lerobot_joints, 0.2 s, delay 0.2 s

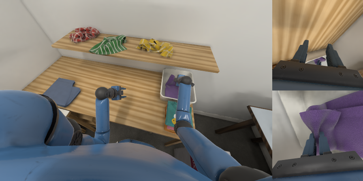R joints 0 28 81 0 -65 -90, 747 -215 874, 69 0 -73, -73 0 -69, 14. L joints 12 -7 139 24 -96 -82, 463 206 926, 60 -28 -75, 80 26 55, 50. Torso joints 610. Base. Camera 100 17 1525, 56 14 -82, 24 -97 0
{"right_j1.pos": -0.2, "right_j2.pos": 27.6, "right_j3.pos": 81.0, "right_j4.pos": -0.3, "right_j5.pos": -65.2, "right_j6.pos": -89.6, "right_grip.pos": 15, "left_j1.pos": 12.3, "left_j2.pos": -7.1, "left_j3.pos": 138.6, "left_j4.pos": 24.1, "left_j5.pos": -95.7, "left_j6.pos": -82.4, "left_grip.pos": 53, "t1.pos": 610.3, "forward.pos": 0.0, "left.pos": 0.0, "turn_left.pos": 0.0}

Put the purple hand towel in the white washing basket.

{"right_j1.pos": 0.0, "right_j2.pos": 31.3, "right_j3.pos": 72.6, "right_j4.pos": 0.0, "right_j5.pos": -63.4, "right_j6.pos": -89.7, "right_grip.pos": 11, "left_j1.pos": 12.3, "left_j2.pos": -7.1, "left_j3.pos": 138.6, "left_j4.pos": 24.1, "left_j5.pos": -95.7, "left_j6.pos": -82.4, "left_grip.pos": 53, "t1.pos": 610.3, "forward.pos": 0.0, "left.pos": -0.2, "turn_left.pos": 0.0}
